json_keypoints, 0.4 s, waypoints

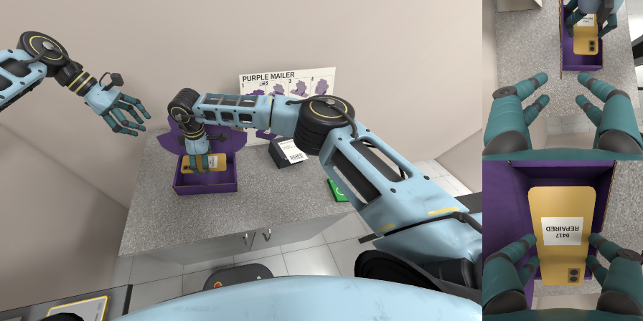R 489 63 114, 0 -1 -100, -100 9 0, 69, tips 19 -43 131, 19 42 131, -19 43 131, -19 -43 131. L 573 236 237, -4 -50 -87, -100 9 0, 39, tips 19 28 131, 19 -28 131, -19 -28 131, -19 28 131. Base. Camera 129 -11 565, 60 -10 -79, -16 -99 0
{"right": {"points": [488.5, 63.8, 233.8, 533.0, 59.2, 113.9, 444.6, 67.3, 113.6], "thumb": [18.6, -42.5, 130.8], "index": [18.6, 42.4, 131.1], "middle": [-18.6, 42.5, 131.3], "ring": [-18.6, -42.7, 131.2]}, "left": {"points": [577.7, 295.4, 340.5, 543.1, 238.3, 236.5, 602.3, 233.2, 236.6], "thumb": [18.6, 27.8, 131.3], "index": [18.6, -27.9, 131.0], "middle": [-18.6, -28.0, 131.3], "ring": [-18.6, 27.8, 131.0]}, "base": [0.0, 0.0, 0.000]}

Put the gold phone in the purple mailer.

{"right": {"points": [487.8, 63.4, 171.2, 524.9, 59.4, 51.4, 451.4, 66.1, 51.1], "thumb": [18.6, -33.5, 130.3], "index": [18.6, 25.2, 130.0], "middle": [-18.6, 27.5, 130.3], "ring": [-18.6, -27.8, 130.3]}, "left": {"points": [577.6, 295.8, 340.5, 543.0, 238.7, 236.5, 602.1, 233.6, 236.5], "thumb": [18.6, 28.0, 131.6], "index": [18.6, -27.8, 131.6], "middle": [-18.6, -27.6, 131.6], "ring": [-18.6, 27.8, 131.6]}, "base": [0.0, 0.1, 0.000]}
